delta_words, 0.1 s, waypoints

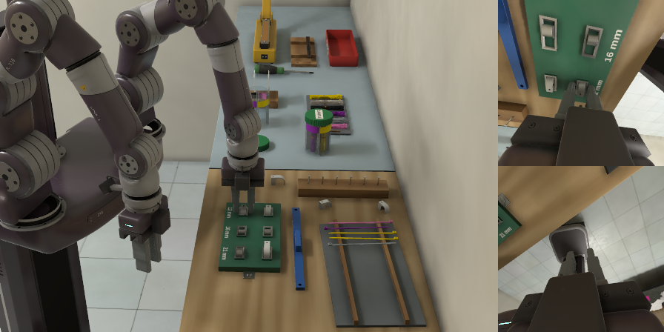R -192 803 1067, 1 100 0, -42 0 -91, 24. L -16 886 1384, 0 99 11, -100 0 5, 24. Base. Camera 920, 0 49 87, 100 0 0

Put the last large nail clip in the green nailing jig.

R right 1 up 1 tipaway 0 L up 16 ccw 1 B500500500
